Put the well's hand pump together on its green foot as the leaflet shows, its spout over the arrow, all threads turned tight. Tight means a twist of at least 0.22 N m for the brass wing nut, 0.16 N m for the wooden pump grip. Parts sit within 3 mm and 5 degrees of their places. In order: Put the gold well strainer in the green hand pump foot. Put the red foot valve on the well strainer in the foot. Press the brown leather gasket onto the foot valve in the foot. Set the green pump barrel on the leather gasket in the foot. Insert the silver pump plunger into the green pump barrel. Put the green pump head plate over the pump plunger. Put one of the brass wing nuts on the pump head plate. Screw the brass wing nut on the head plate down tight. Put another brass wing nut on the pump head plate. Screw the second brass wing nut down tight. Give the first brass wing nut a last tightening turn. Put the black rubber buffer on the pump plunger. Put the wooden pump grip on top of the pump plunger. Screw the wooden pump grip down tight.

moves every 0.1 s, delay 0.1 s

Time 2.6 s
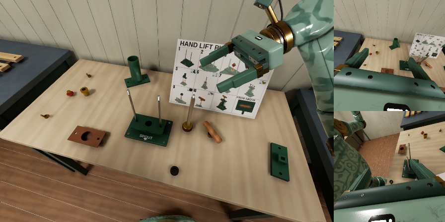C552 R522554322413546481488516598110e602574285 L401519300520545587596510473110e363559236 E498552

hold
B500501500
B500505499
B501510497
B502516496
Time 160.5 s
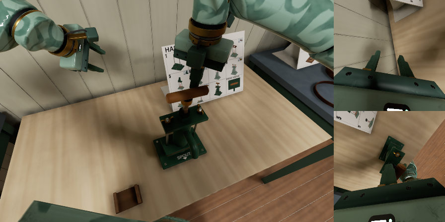C552 R518567324499600500587501451000e582532295 L443572361524577560490563423050e372532284 E509552

R480499460500502499500
R465497472499502499500
R472485485e473495509
R489474495e487486503
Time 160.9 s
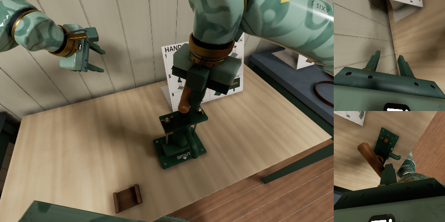C552 R511566307499600500585501448000e579533297 L443572361524577560490563423050e373532284 E509552

R500479499
hold
hold
R499500500
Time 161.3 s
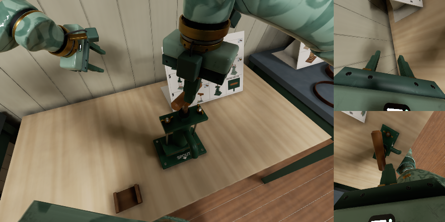C552 R510559307499600500585501448000e578529297 L443572361524577560490563423050e372532284 E509552

hold
hold
R501500509500504500540
R501500519500508500540
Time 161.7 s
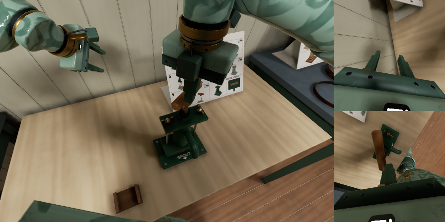C552 R510559307499600500585501448000e578529297 L443572361524577560490563423050e373532284 E509552

R502500524500509500534
R502500522500508499500
R501500513500505499500
R500501504
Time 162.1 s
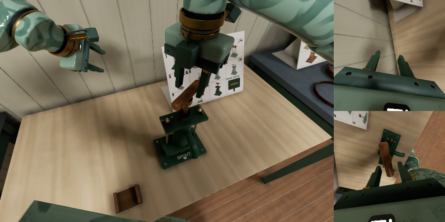C552 R511559317500600499578500437046e576528297 L443572361524577560490563423050e372532284 E509552

R500507500
R500513499
R500517499
R500516499
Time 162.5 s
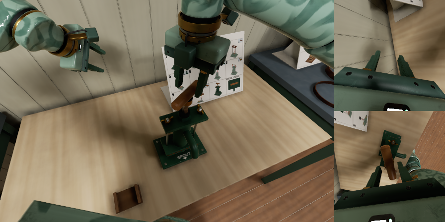C552 R511562317500600499578500437046e577530297 L443572361524577560490563423050e373532284 E509552

R500510500
hold
hold
R500499499500500501460
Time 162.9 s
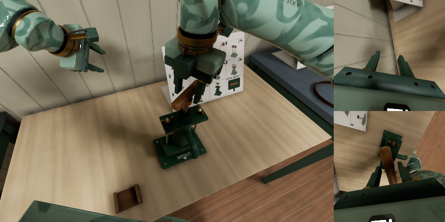C552 R511567317500600499578500437046e577533297 L443572361524577560490563423050e373532284 E509552

R500499499500500501460
R500499499500500500462
hold
R500499499500503500500
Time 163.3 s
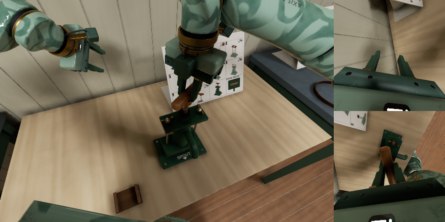C552 R511567317499600499578500437025e577534297 L443572361524577560490563423050e372532284 E509552

R500499499500517500500e500499500
R500499499500533500500e500497500
R500499499500540499500
R500499500500538499500e500500500
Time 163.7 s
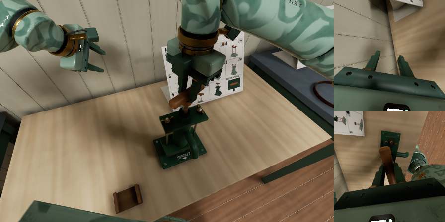C552 R511567317499600500560500420025e578533297 L443572361524577560490563423050e372532284 E509552

R500499500500525500500
R500499500500510500500
hold
hold
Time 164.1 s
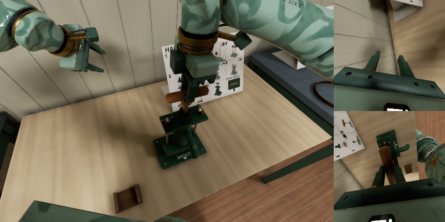C552 R511567317499600500528500404025e578534297 L443572361524577560490563423050e373532284 E509552

R500499499500495500500
R500499499500490500500
R500499499500492500500
R500499500500497500521
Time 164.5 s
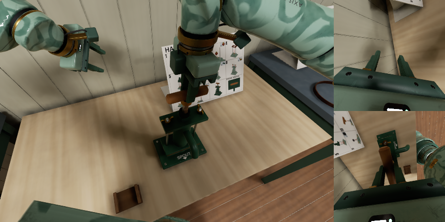C552 R511567317499600500536500407025e578533297 L443572361524577560490563423050e373532284 E509552

hold
R500500499
hold
hold
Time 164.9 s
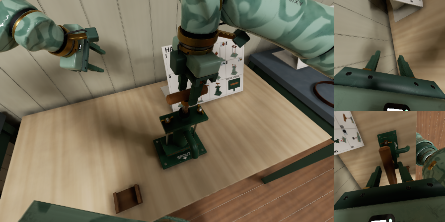C552 R511567317499600500537500407046e578533297 L443572361524577560490563423050e373532284 E509552

hold
R500486500
R502472499501500500500
R512466496505500502500
R524468493509500505500
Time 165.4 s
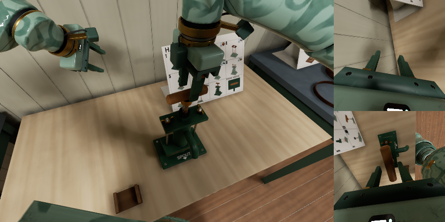C552 R511561317499600501537501407046e578529297 L443572361524577560490563423050e373532284 E509552

R535473491512500507500
R539478490514500507500
R540481488515500507500
R539482488515500507500
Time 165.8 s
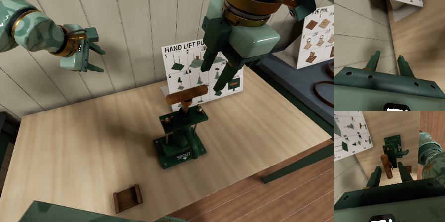C552 R524550314490598517536520409046e593526290 L443572361524577560489563423050e372532284 E509552

R536484490513500506500
R529487492511500504500
R517493495506500502500
hold
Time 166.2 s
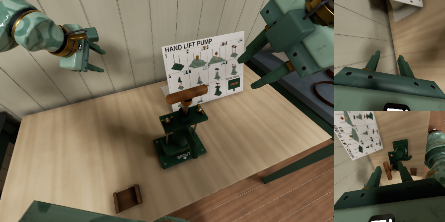C552 R539543309482591537533541415046e610529278 L443572361524577560489563423050e372532284 E509552

hold
hold
hold
hold
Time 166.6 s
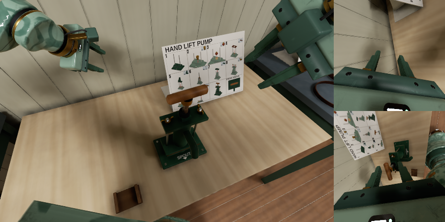C552 R540543309481591538533542416046e612529277 L443572361524577560490563423050e373532284 E509552

hold
hold
hold
hold
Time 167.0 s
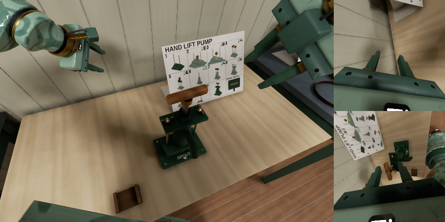C552 R540543309481591538533542415046e612529277 L443572361524577560490563423050e373532284 E509552

hold
hold
hold
hold
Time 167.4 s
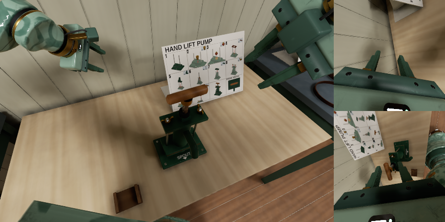C552 R540543309481591538533542415046e612529277 L443572361524577560490563423050e373532284 E509552

done
